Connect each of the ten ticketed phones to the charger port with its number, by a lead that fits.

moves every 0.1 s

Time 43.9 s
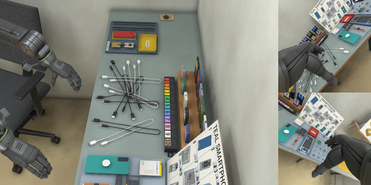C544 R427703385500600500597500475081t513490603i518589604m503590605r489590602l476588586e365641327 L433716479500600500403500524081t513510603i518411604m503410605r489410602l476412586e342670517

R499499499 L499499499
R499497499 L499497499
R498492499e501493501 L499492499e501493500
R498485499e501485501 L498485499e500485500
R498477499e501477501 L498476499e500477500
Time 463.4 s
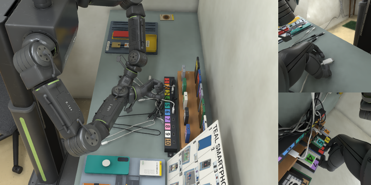C544 R531746501597514478522500597005t515527591i515552592m505536562r491534555l482533550e456722421 L476773524462592509525500597012t514478591i514443591m505464562r492466555l482467550e491690601

L499508500
L499505499
hold
hold
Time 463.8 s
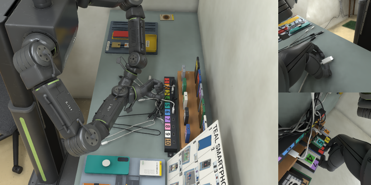C544 R530746501597514478522500597005t515527591i515552592m505536562r491534555l482533550e456722421 L475775524462592510525500597012t515478590i515443591m505464562r492466555l482467550e491692600

Lt500497500i500503500
Lt500495500i500505500
hold
L499501500i500505500
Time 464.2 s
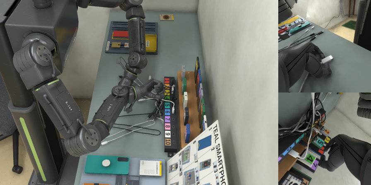C544 R531746501597514478522500597005t515527591i515552592m505536562r491534555l482533550e456722421 L476775524462592510525500597006t515474590i515447591m505464562r492466555l482467550e491692600

Li500505500
Lt499503500i500503500
Lt499500499i500502499
Lt500496498i501505498m500500498r500500498l500500498
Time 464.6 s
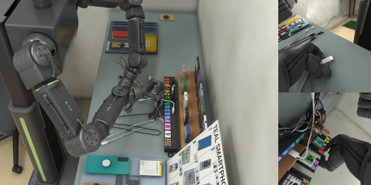C544 R531746501597514478522500597005t515527591i515552592m505536562r491534555l482533550e456722421 L475775524462592509525500597006t515475590i515450591m505464562r492466555l482467550e491692600

Lm500500497l501500498
Lr500500498
Lt500495499m500500497r500500498l501500498
Lm500500497r500500498
Lr500500498l500500498
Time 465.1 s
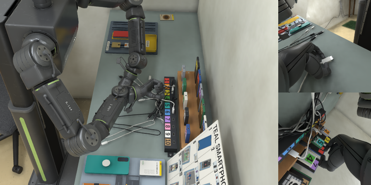C544 R531746501597514478522500597005t515527591i515552592m505536562r491534555l482533550e456722421 L475775524462592509525500597004t515474590i515450591m505464558r492466552l483467547e491692600

Li501505498m500500497r500500498l500500498
hold
L499499500t500493498i501507497m500500498r500500498l500500498
L499496500t500492497i501508496m500499498r500499498e503495499
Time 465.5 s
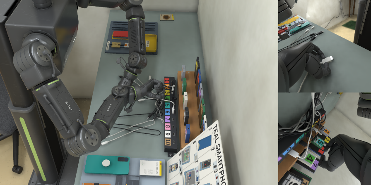C544 R531746501597514478522500597005t515527591i515552592m505536562r491534555l482533550e456722421 L475775524462592510525500597004t515474590i515451591m505464555r492466549l482467545e491692600

L500491500t500491497l500499498
L500486500500500499500t501494498i501505498r500499498
L501481501500500497500t501496499i501503499
L504476503499499494500r500499500l500499500
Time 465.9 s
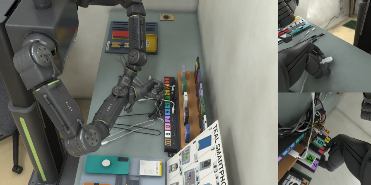C544 R531746501597514478522500597005t515527591i515552592m505536562r491534555l482533550e456722421 L476770524464593509525500597004t515474590i516451592m505463553r492465547l482466543e492689601

L509476505498499489500m500500501
L514478507498498484500i500504498l500500501
L517483509497498480500e493479518
L519487509497498478500t501495498e489486521
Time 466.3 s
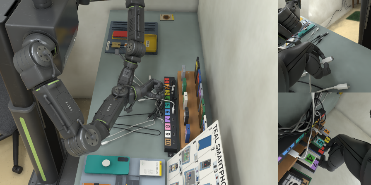C544 R531746501597514478522500597005t515527591i515552592m505536562r491534555l482533550e456722421 L481764526481598506522498597005t515474591i515451592m505463554r492464548l482466544e491680606

L520490510496498477500t501496498e483496524
L521492510496498476500e481501524
L521492510496498476500
L521493510496498476500
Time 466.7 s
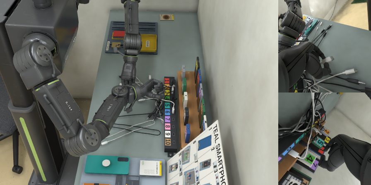C544 R531746501597514478522500597005t515527591i515552592m505536562r491534555l482533550e456722421 L489761530507600502519497598005t515474590i515451592m505463554r492464548l482466544e486680614

L521493509496498476500
L520494510496497476500
L521493510497497476500
L521493510497497476500
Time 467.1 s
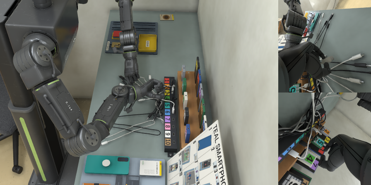C544 R531746501597514478522500597005t515527591i515552592m505536562r491534555l482533550e456722421 L497759533533595499515496599005t515474590i515451592m505463554r492464548l482466544e478683621

L521494509497498476500t500496498
L521494509496498476500t500495498
L522495510496498476500t500494498i501505498m500500499l500500499
L523495510496498475500t500493497i501506497r500500499l500499499
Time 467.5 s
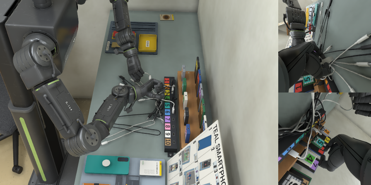C544 R531746501597514478522500597005t515527591i515552592m505536562r491534555l482533550e456722421 L504757536554584497512496599004t515474590i515451591m505463554r492464548l482466544e470687625

R498498503501503499500 L525495510496497475500t501492497i501507497
R497495510503509498500 L527496510496497475500t501492496i501508496
R496492517505514497500 L529496509497497476500m500500499
R495490522507518497500 L532497509497498476500t501492496
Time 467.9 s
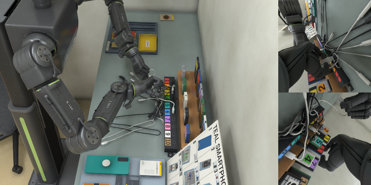C544 R530744505594513469532496595005t515527591i515552592m505536562r491534555l482533550e456725425 L515755539577564495508498600004t515473590i515451591m505463553r492464547l481465543e463692628

R495489522507519497500e501520545 L538499509497498476500
R495489522507520496500e498520548 L545501508496498476500
R495489522507520496500e492521552 L549503506497498479500e493531487
R495489522507520496500e486522556 L549505504498498483500e499530483
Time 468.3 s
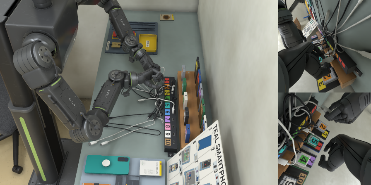C544 R529741511586513450551487585005t515527591i515552592m505536562r491534555l482533550e455732441 L531755542590543495505500600004t515473590i515451591m506463553r492464547l481465543e459701626

R495491518506516497500e485517548 L543505502499499489500
Re490510531 L535505499499499494500
R497497504 L524504498
R498499500500502500500 L513502497
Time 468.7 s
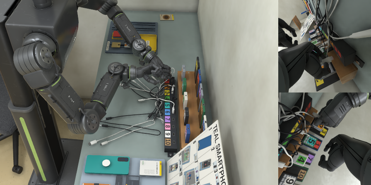C544 R527740515580514441560483578005t515527591i515552592m505536562r491534555l482533550e451736453 L542757543593536496505501600004t515473590i515451591m506463553r492464547l481465543e460708620

L505500498t500494498i501506497
R499499499 Lt500496499i501504498
Lm500500501
Lr500500501l501501501
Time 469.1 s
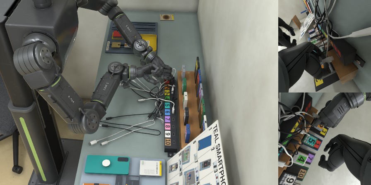C544 R527739515579514440561483577005t515527591i515552592m505536562r491534555l482533550e451736453 L543757542593536496504501600004t514474591i515451592m506463553r492464547l481465543e461708620

Lm500500502
hold
R499499498
L499499498
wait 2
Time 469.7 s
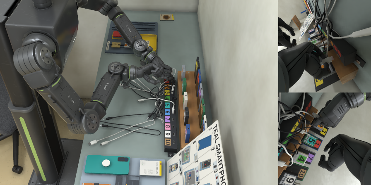C544 R527739515579514441561483577005t515527591i515552592m505536562r491534555l482533550e451736453 L543757542593536496504501600004t514474591i515451591m505463555r492464548l482466544e461708620

hold
hold
L500500500499499500500
L500501500498497501500
L501503500498496502500
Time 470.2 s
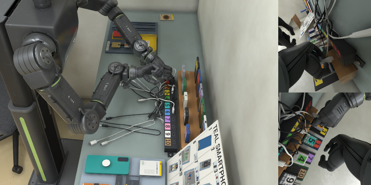C544 R527739515579514441561483577005t515527591i515552592m505536562r491534555l482533550e451736453 L543757542593537497503502600004t514474591i515451591m505463555r492464548l482466544e461709619

L501505499497496502500
L500506499
L499506499
L499504499500499500500
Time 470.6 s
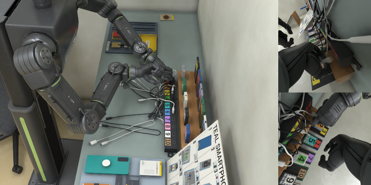C544 R527739515579514441561483577005t515527591i515552592m505536562r491534555l482533550e451736453 L543759542592538498500504600004t514474591i515451591m505463555r492464548l482466544e460711618

L499502499
hold
hold
hold
L499500500
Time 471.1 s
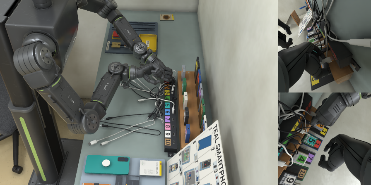C544 R527739515579514441561483577005t515527591i515552592m505536562r491534555l482533550e451736453 L543760542592538499499504600004t514474591i515451591m505463555r492464548l482466544e460711618

L499500500500501501500
L499501500
L499501499
L499502499
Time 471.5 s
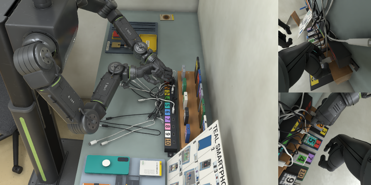C544 R527739515579514441561483577005t515527591i515552592m505536562r491534555l482533550e451736453 L543760543592539498500504600004t514474591i515451591m505463555r492464548l482466544e460711618

hold
L499502499
hold
hold
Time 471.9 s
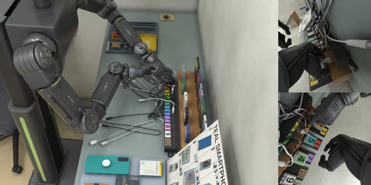C544 R527739515579514441561483577005t515527591i515552592m505536562r491534555l482533550e451736453 L543761542592539498500504600004t514474591i515451591m505463555r492464548l482466544e460712618

hold
Lt501495498i500505498
Lt502493497i501507497m500500499
L500500499500502500500r499500499l500499499
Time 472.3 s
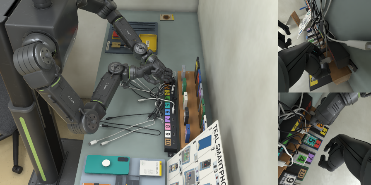C544 R527739515579514441561483577005t515527591i515552592m505536562r491534555l482533550e451736453 L543761542592539498500504600004t514474591i515451591m505463554r492464548l482466544e460712617

Lt502492496i502508496
L499500499500499500500t502491496i502509496m500500499
L499500499500494500500
hold
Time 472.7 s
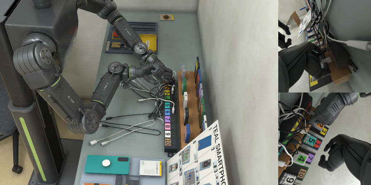C544 R527739515579514441561483577005t515527591i515552592m505536562r491534555l482533550e451736453 L543761542592539498501504600004t514473590i516451592m506463553r491464548l482465543e460712617

L499501499500498500500
hold
hold
L500500500
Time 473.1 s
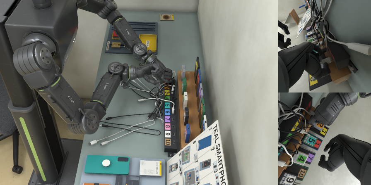C544 R527739515579514441561483577005t515527591i515552592m505536562r491534555l482533550e451736453 L543761542592539500498505600004t514473590i516451592m506463553r491464547l482465543e460712617

hold
hold
hold
L499500500499500499500
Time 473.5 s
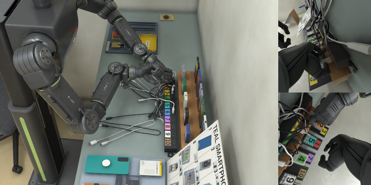C544 R527739515579514441561483577005t515527591i515552592m505536562r491534555l482533550e451736453 L543761542592539500498505600004t514473590i516451592m506463553r491464547l482465543e460712617

L499499499497501500500
L499499499496501500500
L500500500496502500500e491509497
L500500500497500500500
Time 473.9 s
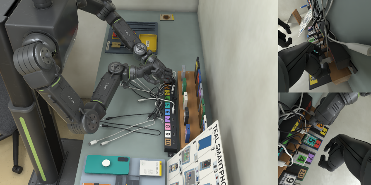C544 R527739515579514441561483577005t515527591i515552592m505536562r491534555l482533550e451736453 L543761542592539498499508600004t514473590i517451592m506463553r491464547l482465543e458714617

L499501500499498500500
L499501499
hold
hold
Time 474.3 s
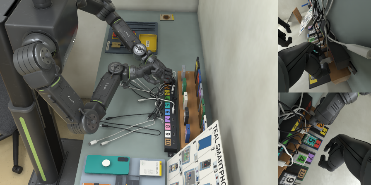C544 R527739515579514441561483577005t515527591i515552592m505536562r491534555l482533550e451736453 L543761542592539499497509600004t513473590i517451592m506463553r491464547l482465543e458714617

hold
Lt502488494i501512493
Lt504479488i503519486m500500501l500501501
L499501499499501500500t506472480i505525478
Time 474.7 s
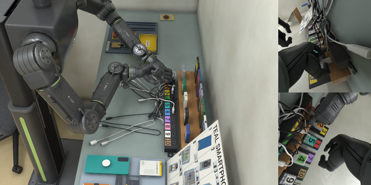C544 R527739515579514441561483577005t515527591i515552592m505536562r491534555l482533550e451736453 L543761542592539499497509600003t513473590i517451592m506463553r491464548l482465543e458714617

L499502500t506472479i505525477
L499502500498499499500m500500499l500499499
L499503500499496499500t507472479
L499503500499497500500i507526478
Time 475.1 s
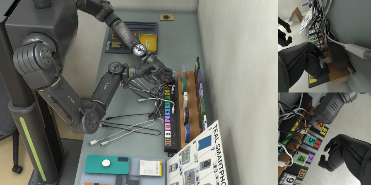C544 R527739515579514441561483577005t515527591i515552592m505536562r491534555l482533550e451736453 L544762543592539498497511599002t512472590i515451592m506463553r491464548l481465543e456716616

L499504500499500500500
L499504501
hold
hold
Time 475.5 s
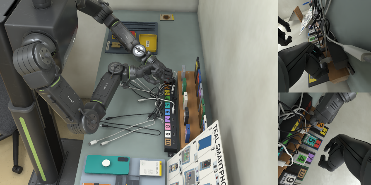C544 R527739515579514441561483577005t515527591i515552592m505536562r491534555l482533550e451736453 L544762543592539499496512599002t511471590i515451592m506463553r491464547l481465543e455717615

hold
hold
L499503499500502500500
L499504499
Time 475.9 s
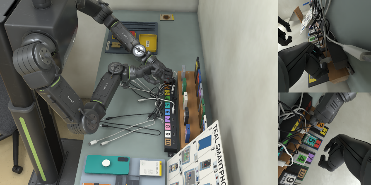C544 R527739515579514441561483577005t515527591i515552592m505536562r491534555l482533550e451736453 L544762543592538498497513599001t511471590i515450592m506463553r491464547l481465543e454718615

L499504498500499500500
L498505499501495501500e510493502
L498506500e510492502
L498506501501499501500e505496501
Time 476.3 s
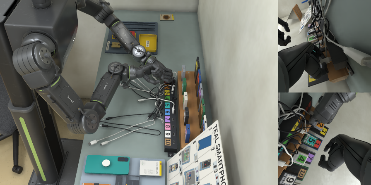C544 R527739515579514441561483577005t515527591i515552592m505536562r491534555l482533550e451736453 L544762543592539501493512599001t510470590i515450592m506463553r491464547l481465543e456717615

hold
Lt509473479i507528477r500499499
hold
hold
